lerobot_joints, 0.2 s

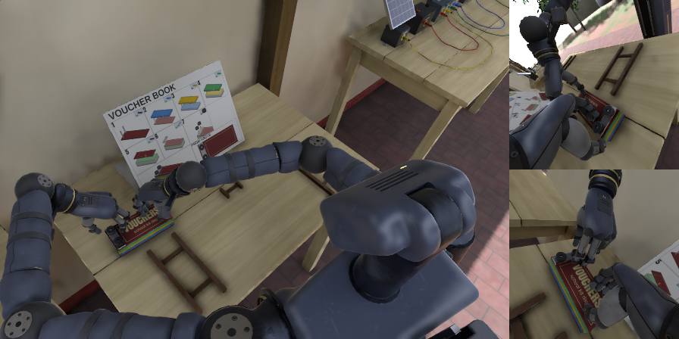R joints 80 -7 -91 72 -122 55 -134, 522 234 55, -4 8 -100, 73 68 3, 32, tips 15 25 122, 21 71 125, 5 74 124, -12 75 122, -27 77 109. L joints 73 58 -75 71 121 -88 -94, 523 347 63, 1 -5 -100, 23 97 -4, 42, tips 15 -18 124, 23 -75 126, 6 -76 125, -10 -40 66, -22 -39 60. Torso joints 621. Base. Camera -34 313 928, 52 -37 -77, -47 -88 10
{"right_j1.pos": 79.8, "right_j2.pos": -7.2, "right_j3.pos": -91.2, "right_j4.pos": 72.1, "right_j5.pos": -122.5, "right_j6.pos": 54.6, "right_j7.pos": -133.9, "right_grip.pos": 34, "right_thumb_x.pos": 15.2, "right_thumb_y.pos": 25.0, "right_thumb_z.pos": 122.4, "right_index_x.pos": 21.0, "right_index_y.pos": 71.0, "right_index_z.pos": 124.8, "right_middle_x.pos": 4.6, "right_middle_y.pos": 73.6, "right_middle_z.pos": 123.8, "right_ring_x.pos": -12.5, "right_ring_y.pos": 75.1, "right_ring_z.pos": 121.8, "right_little_x.pos": -27.4, "right_little_y.pos": 77.0, "right_little_z.pos": 109.2, "left_j1.pos": 72.8, "left_j2.pos": 58.3, "left_j3.pos": -74.9, "left_j4.pos": 70.5, "left_j5.pos": 121.1, "left_j6.pos": -88.2, "left_j7.pos": -94.1, "left_grip.pos": 44, "left_thumb_x.pos": 14.7, "left_thumb_y.pos": -18.1, "left_thumb_z.pos": 124.1, "left_index_x.pos": 23.4, "left_index_y.pos": -75.4, "left_index_z.pos": 125.8, "left_middle_x.pos": 6.4, "left_middle_y.pos": -75.6, "left_middle_z.pos": 125.4, "left_ring_x.pos": -9.9, "left_ring_y.pos": -40.4, "left_ring_z.pos": 65.8, "left_little_x.pos": -21.6, "left_little_y.pos": -38.9, "left_little_z.pos": 59.6, "t1.pos": 621.2, "forward.pos": 0.0, "left.pos": 0.0, "turn_left.pos": 0.0}

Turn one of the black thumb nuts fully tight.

{"right_j1.pos": 80.2, "right_j2.pos": -5.7, "right_j3.pos": -90.6, "right_j4.pos": 74.8, "right_j5.pos": -122.7, "right_j6.pos": 55.9, "right_j7.pos": -132.9, "right_grip.pos": 37, "right_thumb_x.pos": 15.2, "right_thumb_y.pos": 22.0, "right_thumb_z.pos": 123.4, "right_index_x.pos": 21.0, "right_index_y.pos": 73.0, "right_index_z.pos": 124.8, "right_middle_x.pos": 3.6, "right_middle_y.pos": 74.6, "right_middle_z.pos": 124.8, "right_ring_x.pos": -12.5, "right_ring_y.pos": 76.1, "right_ring_z.pos": 121.8, "right_little_x.pos": -27.3, "right_little_y.pos": 78.0, "right_little_z.pos": 109.2, "left_j1.pos": 74.0, "left_j2.pos": 59.3, "left_j3.pos": -74.1, "left_j4.pos": 71.6, "left_j5.pos": 121.2, "left_j6.pos": -89.6, "left_j7.pos": -92.8, "left_grip.pos": 53, "left_thumb_x.pos": 14.7, "left_thumb_y.pos": -11.1, "left_thumb_z.pos": 125.1, "left_index_x.pos": 23.4, "left_index_y.pos": -82.4, "left_index_z.pos": 125.8, "left_middle_x.pos": 6.4, "left_middle_y.pos": -82.6, "left_middle_z.pos": 125.4, "left_ring_x.pos": -9.9, "left_ring_y.pos": -40.5, "left_ring_z.pos": 65.8, "left_little_x.pos": -21.4, "left_little_y.pos": -38.8, "left_little_z.pos": 59.6, "t1.pos": 621.5, "forward.pos": 0.0, "left.pos": 0.0, "turn_left.pos": 0.0}
